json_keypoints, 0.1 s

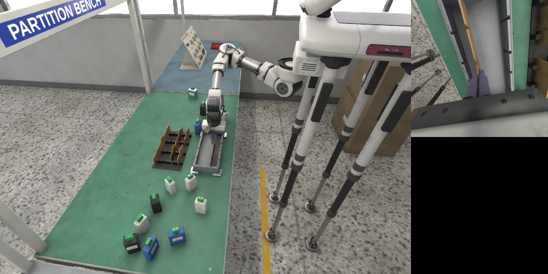R 550 219 79, 0 0 -100, 99 14 0, 2. Base. Camera 320 1067 852, 24 -73 -64, -96 -29 -2
{"arm": {"points": [549.9, 218.9, 199.2, 539.1, 217.3, 79.2, 561.0, 220.4, 79.2]}, "base": [0.0, 0.0, 0.000]}

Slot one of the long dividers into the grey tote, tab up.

{"arm": {"points": [549.2, 218.7, 189.7, 539.5, 217.3, 69.6, 559.3, 220.1, 69.7]}, "base": [-0.2, -0.1, 0.000]}
